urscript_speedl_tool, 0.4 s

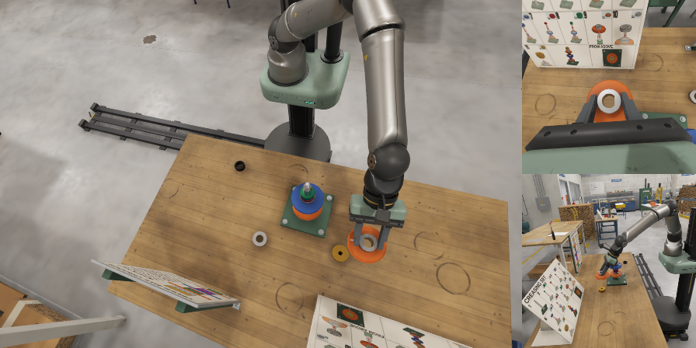R 158 669 119, -10 81 -58, -98 1 19, 44. Base. Camera 1632, -15 89 43, 99 16 0

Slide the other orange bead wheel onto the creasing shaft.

speedl(in_tool([0.014, 0.061, -0.080, -0.43, 0.00, 0.56]), a=5)
rq_move(178)
set_base([0.000, 0.000, 0.000])
